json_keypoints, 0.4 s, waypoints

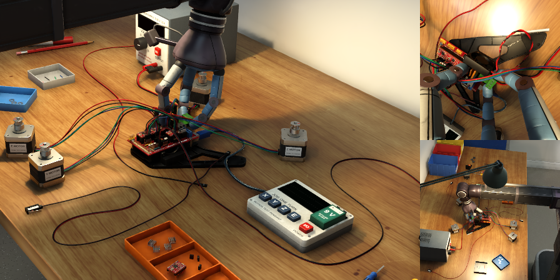R 34 738 39, 5 -25 -97, -4 97 -26, 38, tips 0 -47 147, 16 4 149, -16 4 150. Camera 882 102 589, -68 55 -49, 61 79 4
{"arm": {"points": [27.9, 768.3, 155.1, 35.1, 710.0, 46.6, 33.0, 765.7, 31.8], "thumb": [0.0, -47.5, 146.8], "index": [16.0, 4.4, 148.6], "middle": [-15.7, 4.3, 149.7]}}

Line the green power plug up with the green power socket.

{"arm": {"points": [28.5, 768.9, 154.4, 35.3, 719.4, 43.6, 33.9, 757.3, 33.5], "thumb": [0.0, -35.3, 146.5], "index": [0.1, 0.9, 141.5], "middle": [-1.8, 3.7, 145.0]}}
